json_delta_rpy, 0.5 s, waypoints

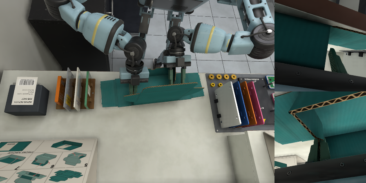R 589 -149 41, 53 7 -84, -20 98 -5, 3. L 510 46 38, 82 18 -54, -22 98 0, 44. Base. Camera 815 -179 724, -33 7 -94, -9 99 10

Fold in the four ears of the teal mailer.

{"right": {"position": {"x": 0.1, "y": -0.7, "z": -1.6}, "rotation": {"roll": -1.2, "pitch": 0.1, "yaw": 0.3}, "grip": 0.00}, "left": {"position": {"x": 6.6, "y": 2.9, "z": 0.8}, "rotation": {"roll": 0.0, "pitch": 0.0, "yaw": -0.2}, "grip": 0.20}, "base": {"forward": 0.0, "left": -0.5, "turn_left": 0.0}}
